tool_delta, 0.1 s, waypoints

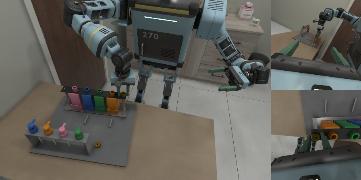R -45 611 622, 0 100 0, -100 0 -6, 32. L 389 509 621, -99 7 -9, -9 -8 99, 110. Base. Camera 1560, 2 69 73, 100 -3 0

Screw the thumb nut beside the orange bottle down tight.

R500500500500500500468 L500500500500500500500 B500500500
